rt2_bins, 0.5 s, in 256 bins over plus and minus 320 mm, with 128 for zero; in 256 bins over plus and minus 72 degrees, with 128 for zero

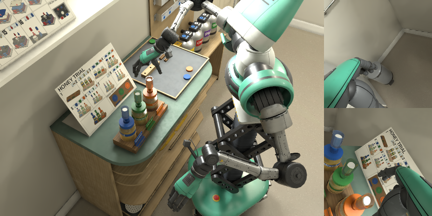R 467 -130 1075, 1 0 -100, 100 7 1, 96, tips 15 -12 123, 24 106 124, 6 106 125, -10 40 66, -22 39 59. L 351 455 970, -1 1 -100, -82 -57 0, 96, tips 15 12 123, 21 -106 124, 4 -106 125, -12 -107 122, -28 -104 102. Base. Camera 448 1001 2083, -3 -67 -74, -100 5 -1

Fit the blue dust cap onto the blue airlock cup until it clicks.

0 113 97 116 128 128 145 101 128 136 128 128 120 128 128 120 128 128 128 128 128 128 128 128 128 128 128 128 128 0 128 128 128 128 128 128 128 128 128 128 128 128 128 128 128 128 128 128
